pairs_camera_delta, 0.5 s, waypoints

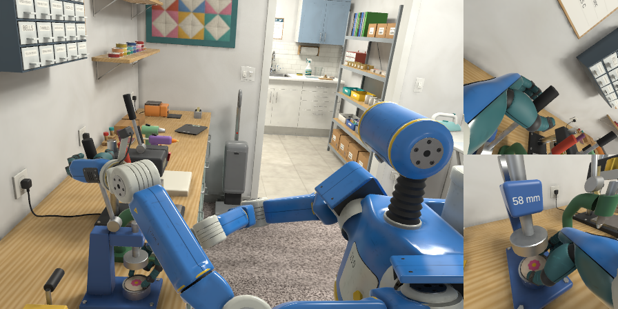R -244 322 954, -54 80 -26, -72 -27 64, 27, tips 15 17 124, 15 76 125, 6 43 74. L -321 3 849, -19 -29 94, 97 -23 12, 46, tips 15 -16 125, 21 -78 125, 4 -77 125. Base. Camera 688, 7 -94 -33

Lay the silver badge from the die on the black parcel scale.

R: position x=+0 y=+1 z=+0 rotation rx=+0.1 ry=+0.0 rz=-0.1 grip=-19 thumb thumb_x=+0 thumb_y=+8 thumb_z=+0 index index_x=+0 index_y=-6 index_z=+0 middle middle_x=+0 middle_y=+0 middle_z=-2 | L: position x=+0 y=+0 z=+0 grip=+1 thumb thumb_x=+0 thumb_y=+0 thumb_z=+0 index index_x=+0 index_y=-1 index_z=+0 middle middle_x=+0 middle_y=+0 middle_z=+0
